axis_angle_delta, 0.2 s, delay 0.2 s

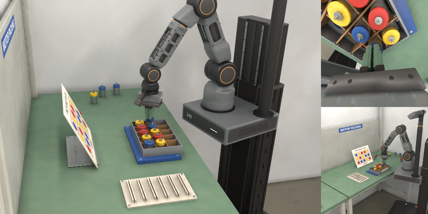R 387 -59 91, -1 0 -100, 66 -75 0, 2. Base. Camera 1177 1202 770, -51 -76 -40, -84 54 3

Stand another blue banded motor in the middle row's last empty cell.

position: 0.0 0.0 -1.1; gripper: 1.8
base: 0.0 0.0 0.0
